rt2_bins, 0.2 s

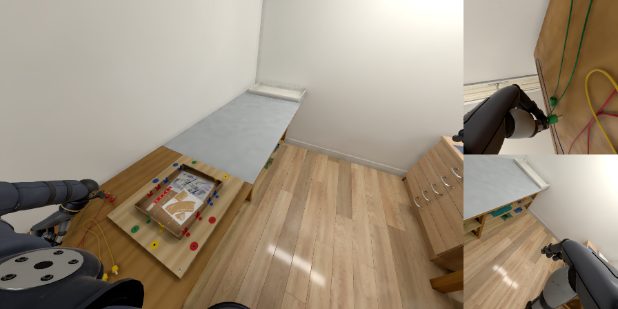R 461 -309 1279, 0 0 -100, 100 0 0, 96, tips 15 -12 123, 21 106 124, 4 106 125, -13 107 122, -28 104 102. L 108 684 847, -69 -34 -63, 43 -90 1, 0, tips 15 -43 125, 17 -53 126, 6 -43 74, -10 -40 66, -21 -39 60. Base. Head 20 40. Camera 131 30 1445, 72 26 -64, 34 -94 0

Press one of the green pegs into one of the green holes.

0 128 128 128 128 128 128 0 128 128 128 128 128 128 128 128 128 128 128 128 128 128 128 129 126 140 128 112 113 255 130 119 123 130 137 123 128 128 126 128 128 126 128 128 127 128 128 128 128 128
